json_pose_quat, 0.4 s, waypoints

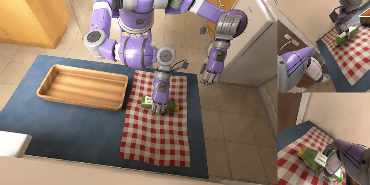R 638 -8 40, 0 0 -100, 96 -28 0, 59, tips 15 10 125, 21 84 125, 4 83 125, -12 84 121. L 548 212 91, 0 0 -100, -95 31 0, 40, tips 15 -20 125, 21 -74 125, 4 -74 125, -12 -75 122. Base. Camera 874 -166 597, -48 12 -87, 15 99 5
{"right": {"position": [0.638, -0.008, 0.040], "rotation": [0.001, 0.800, 0.601, 0.001], "gripper": 0.059, "thumb": [0.015, 0.010, 0.125], "index": [0.021, 0.084, 0.125], "middle": [0.004, 0.083, 0.125], "ring": [-0.012, 0.084, 0.121]}, "left": {"position": [0.548, 0.212, 0.091], "rotation": [0.001, -0.589, 0.808, 0.001], "gripper": 0.040, "thumb": [0.015, -0.020, 0.125], "index": [0.021, -0.074, 0.125], "middle": [0.004, -0.074, 0.125], "ring": [-0.012, -0.075, 0.122]}, "base": [0.000, 0.000, 0.000]}

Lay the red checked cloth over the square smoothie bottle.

{"right": {"position": [0.588, -0.019, 0.081], "rotation": [0.001, 0.802, 0.597, 0.000]}, "left": {"thumb": [0.015, -0.019, 0.125], "index": [0.021, -0.075, 0.125]}}
